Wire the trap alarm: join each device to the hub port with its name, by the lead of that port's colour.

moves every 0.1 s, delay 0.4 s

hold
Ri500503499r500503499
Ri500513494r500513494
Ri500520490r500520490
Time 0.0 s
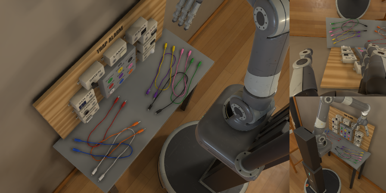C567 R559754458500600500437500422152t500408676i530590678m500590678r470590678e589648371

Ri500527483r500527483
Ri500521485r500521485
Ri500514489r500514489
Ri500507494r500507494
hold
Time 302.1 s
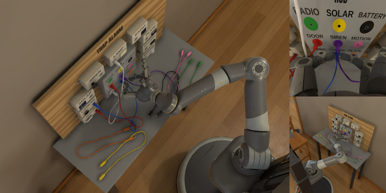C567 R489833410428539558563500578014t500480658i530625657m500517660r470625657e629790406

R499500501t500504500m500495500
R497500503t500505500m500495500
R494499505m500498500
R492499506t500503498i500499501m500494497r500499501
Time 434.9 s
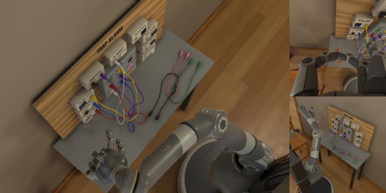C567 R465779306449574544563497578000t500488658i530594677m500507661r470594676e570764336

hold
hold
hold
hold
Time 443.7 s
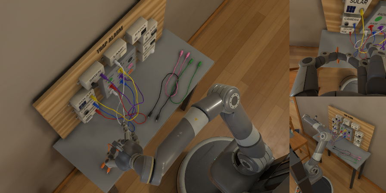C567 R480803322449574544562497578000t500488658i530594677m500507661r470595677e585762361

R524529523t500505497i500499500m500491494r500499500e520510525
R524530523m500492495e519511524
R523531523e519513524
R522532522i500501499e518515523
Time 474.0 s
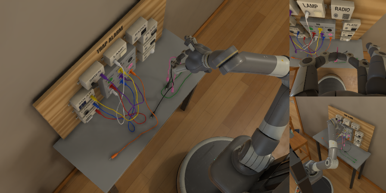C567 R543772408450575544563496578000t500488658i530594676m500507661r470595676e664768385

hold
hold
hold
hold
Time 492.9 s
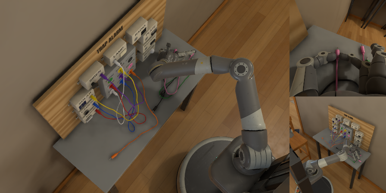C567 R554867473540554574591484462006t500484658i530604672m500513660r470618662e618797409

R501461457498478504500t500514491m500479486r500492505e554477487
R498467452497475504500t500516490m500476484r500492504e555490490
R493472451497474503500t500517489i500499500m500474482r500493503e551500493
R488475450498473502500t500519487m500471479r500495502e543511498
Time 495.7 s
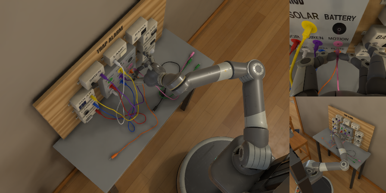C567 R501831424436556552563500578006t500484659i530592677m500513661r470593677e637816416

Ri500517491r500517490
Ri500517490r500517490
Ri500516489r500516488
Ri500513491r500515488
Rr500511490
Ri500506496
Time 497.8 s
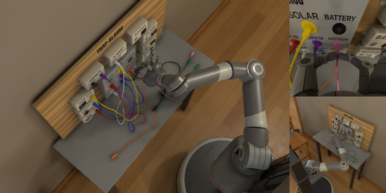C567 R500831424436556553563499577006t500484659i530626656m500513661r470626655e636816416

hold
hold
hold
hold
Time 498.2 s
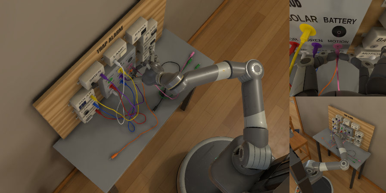C567 R499831426436556553563499577006t500484659i530626656m500513661r470626655e635816416

hold
hold
R499500501
R498500502
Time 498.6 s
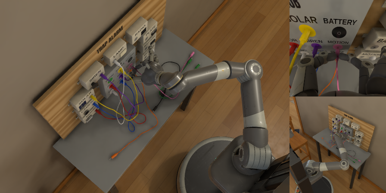C567 R498831426436556553563499577006t500484659i530626656m500513661r470626655e634817416

R497500502
R496500503
hold
R498500502
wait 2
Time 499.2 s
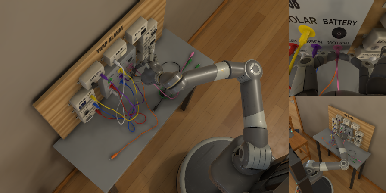C567 R498831426436556553563499577006t500484659i530626656m500513660r470626655e634817416

hold
R500500500t500505497m500492496r500500501
R501500499t500501500m500499500r500499500
Rt500498500m500501500r500499500
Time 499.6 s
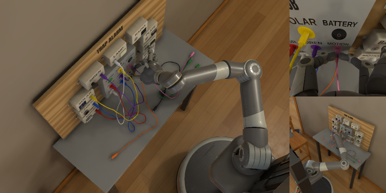C567 R497831427436556553563499577006t500484659i530626656m500513660r470626655e633817416

R501500498t500497500m500503500
Rt500495500m500505500
R501500499t500493500m500507500r500502499
R503501498501500501500t500495499i500499501r500501500
R505501496
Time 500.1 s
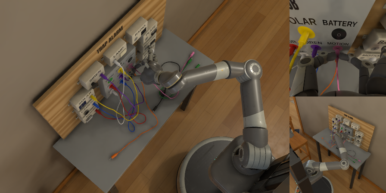C567 R497831427436556553564499577006t500484659i530626656m500513661r470624656e633817416

R507503495503500504500m500501499r500500501
R507505494506499507500e514521503
R506507496507499509500e512530503
R503508497507499510500e512529502
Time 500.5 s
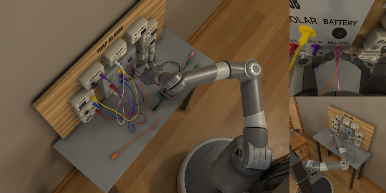C567 R498831426436555553563499577019t500478659i530626656m500520661r470625656e634817416

R501505498505499507500e508520501
hold
hold
hold
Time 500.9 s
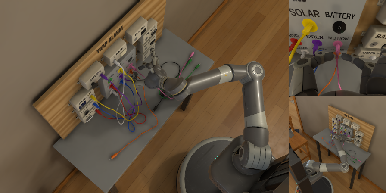C567 R501833424431545556563499578020t500477658i530625656m500520660r470625656e639824417

hold
hold
hold
hold
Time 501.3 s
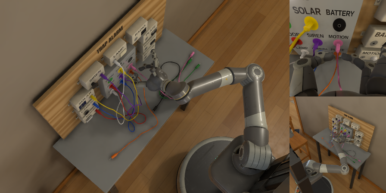C567 R501834424428538558562500578021t500477658i530625656m500521660r470625657e641829417

Rt500500501
R500500500500501500500t500505500m500495500
R499499500
R499499500499501499500t500505500m500495500
Rt500504500m500495500
R499499501500500500500t500503500m500495500
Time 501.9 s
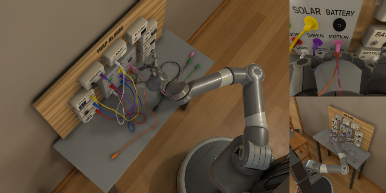C567 R501834424428538558562500578021t500477658i530625656m500521660r470625657e641829417

Rt500503500m500495500
R500500500t500504500m500495500
Rt500504500m500495500
R499500501t500505500m500495500
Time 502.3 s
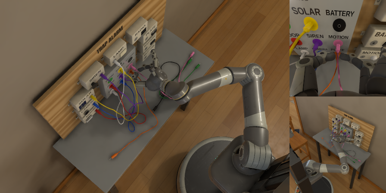C567 R501833424429539558563500577010t500482658i530625656m500515660r470625657e640828417

R497500502t500505499m500498499
R495500504t500501499
R493500506t500506496i500496503m500489494r500497502
R492500508t500510493i500493506m500481489r500494505
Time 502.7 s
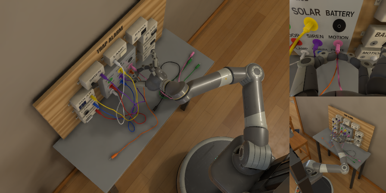C567 R501833424429539558563500577001t500485658i530625656m500510660r470625657e640828417

R491500509t500514491i500493506m500475484r500493506
R491500508i500492506r500492506e492502500
R491501508i500492506r500492506e491504500
R490501509i500492505r500492506
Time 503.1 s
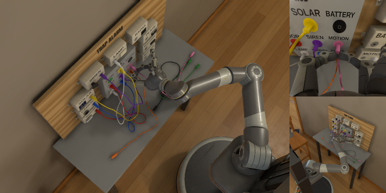C567 R499833425429539558563500578001t500487658i530624657m500511660r470624657e639828417

R490501509i500492505r500492505
Ri500492505r500492505
R492502507t500514493i500492505r500492505
R495502505i500492505r500492505
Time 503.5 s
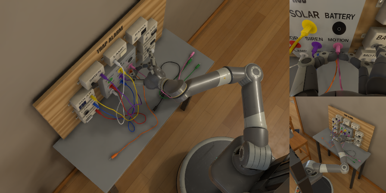C567 R499833426428539558563500578001t500487657i530614665m500511660r470615665e639828417

R498502502i500491504r500492504
R499502501i500492504r500495502
Rt500514492r500497501
Rr500496501
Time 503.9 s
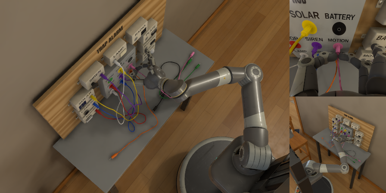C567 R498833426428539558563500578001t500487656i530605671m500511659r470605671e639829417

hold
hold
hold
hold
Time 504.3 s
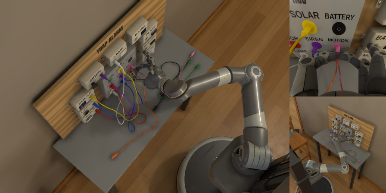C567 R499833426428539558563500578000t500487657i530595676m500511660r470598675e639828417

R499502501t500512493i500503499m500478486r500504499
R500502500t500504496i500514492m500490492r500512494
Rt500495500i500521488m500504498r500522488
Rt500491501i500521487m500509500r500521487
R500501499t500491502i500517487m500511501r500516489
R503499497t500492501i500510492m500507501r500510491
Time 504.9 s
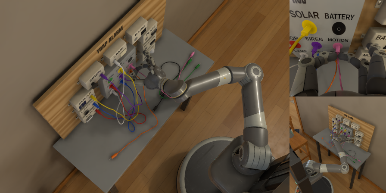C567 R499833426429539558563500577000t500487658i530597676m500510660r470597675e639828417

R511496491t500494500m500502500e508499500
R521492484500500499500i500505496e515494499
R533489481498501496500t500500501e522480496
R543488482496502492500t500502500e528467492
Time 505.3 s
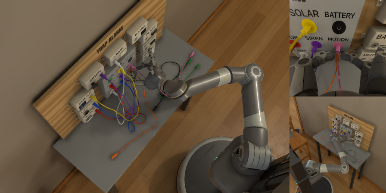C567 R499833425429539558563500577016t500479658i530620661m500519660r470620661e639828417

R550488494494504486500t500503500e533457488
R554491508493507483500e533455484
R554498517495513488500e533461482
R552505522498518494500e530469482
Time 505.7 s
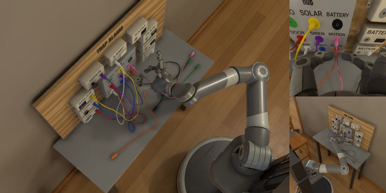C567 R510830419431543558564499577021t500476658i530624657m500520660r470624657e645824417

R548512526500523497500e520467482
R544517528500527498500e508460481
R539520529500530498500e493454482
R535522531500532498500e480453484
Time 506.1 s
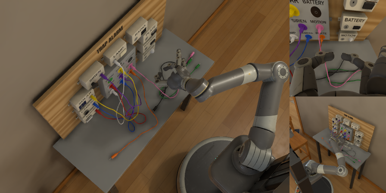C567 R534828423448558563574493567019t500478658i530625657m500520660r470624657e660808411

R531524533500533497500e467456486
R528525534500533497500e457463489
R524527534501533497500e449472493
R522529532502533497500e443483498
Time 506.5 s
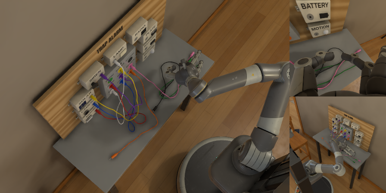C567 R553836435478559578594491533018t500478658i530625657m500520660r470624657e665793403

R519529529503532498500e443494502
R516527526503529498500e448504505
R511522520502523498500e458509505
R507516514501516498500e470510504
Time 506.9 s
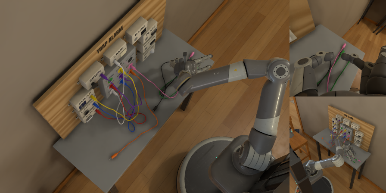C567 R565848450519558579598488485018t500478658i530625657m500520660r470624657e649778399

R503508507501509499500e484506503
R501503502
R500500500500500500500
hold
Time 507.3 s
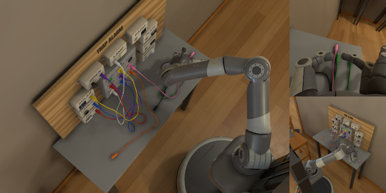C567 R572859460550554567584486448018t500478658i530625657m500520660r470624657e628778400

hold
R503504506
R506509512
R509513516
R509513516e509514509
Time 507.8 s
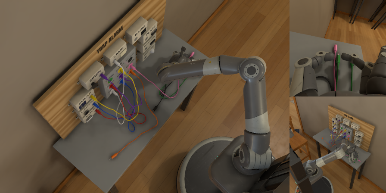C567 R573860461554554565582486444018t500478658i530625657m500520660r470624657e624780401

R508512513e508513508
R506510509e506509505
R503504504e503504503
hold
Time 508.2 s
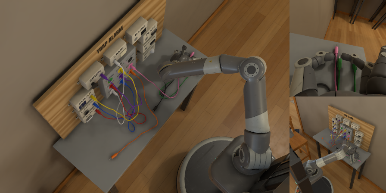C567 R575863465554554565582486444018t500478658i530625657m500520660r470624657e625783403

hold
hold
R500500500t500504500m500495500
hold
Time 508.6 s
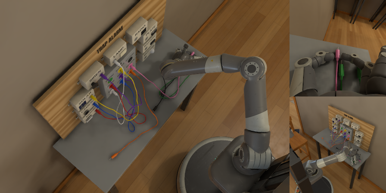C567 R578867470554554565582486444018t500478658i530625657m500520660r470624657e627787406

Rt500504500m500495500
Rt500504500m500495500
Rm500495500
Rt500504500m500495500
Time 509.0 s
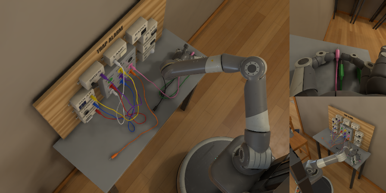C567 R578867469554554565582486444015t500480658i530625657m500517660r470624657e628787406

Rt500501499i500499501m500498499r500500501
Rt500504497i500496504m500492495r500498502
Rt500508495i500493506m500486491r500493506
Rt500509494i500492507m500484490r500493506
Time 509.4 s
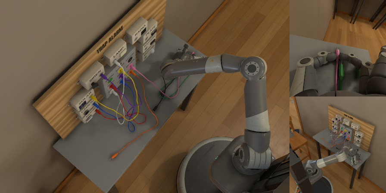C567 R578867469554554565582486444006t500483658i530625657m500513661r470624657e628787406

Rt500508494i500490508m500486491r500492506
Rt500509494i500493505m500484490r500492506
Rt500510494i500494504m500482489r500492506
Rt500511493i500496503m500482488r500492506
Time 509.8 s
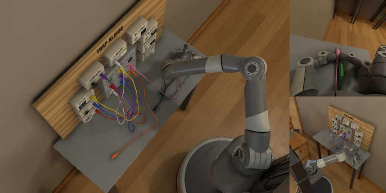C567 R578867469554554565582486444006t500483658i530619662m500512660r470623659e628787406

Rt500512493i500495503m500480488
R499494499501499501500t500517489m500473481r500492506
R498481498501497502500t500518488i500498501m500472480
R495469492500491503500t500519488i500497501m500471479r500492505e522482490
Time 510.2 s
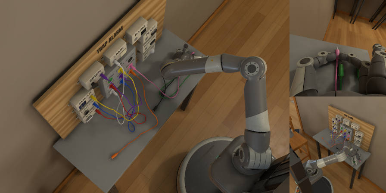C567 R578867469554554565582485444006t500483658i530610669m500512660r470619661e627787406

R491462483499482504500t500516490i500496502m500475483r500492505e539481488
R486465477499473504500t500513492i500494503m500480487r500492505e551487488
R482473473499468504500t500514492i500494503m500478486r500492505e558500492
R478481471498466504500t500516490m500475483r500492504e561516498
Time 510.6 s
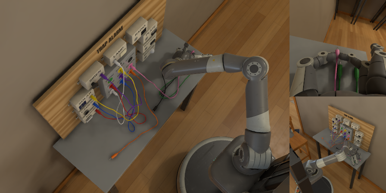C567 R577862469551554567584486447006t500483658i530606671m500512660r470611667e629784404

R476486470498465504500t500518489i500496502m500473481r500493504e559530502
R474490471498465503500t500519487i500497501m500471478r500494503e553543506
R471493471499465503500e546552508
R467497473499465503500i500498500e536558509
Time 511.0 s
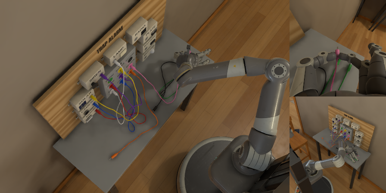C567 R569848458517558580599491486005t500484659i530599675m500512661r470602673e649780400

R463500476499466503500e525563511
R457506483500468504500e509564513
R450512493500473505500e493559516
R448515506500480505500e478549517
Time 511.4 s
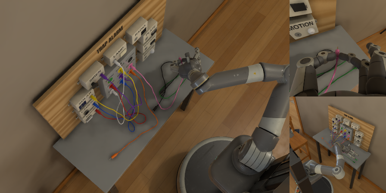C567 R556844445473560575592495538005t500484659i530595676m500512661r470595676e672796402

R451516518500488503500e469533516
R460513523500495502500e469521514
R470508520e474512510
R482504513e482508506
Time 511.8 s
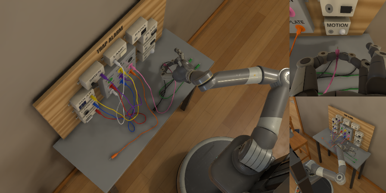C567 R536847439441558556569499573005t500484659i530594676m500512661r470595677e675820408

R492504506e494504502
Rt500518488m500472480r500499500e500500500
Rt500514491i500497502m500477485r500497501
Rt500511493i500494503m500482489r500495502
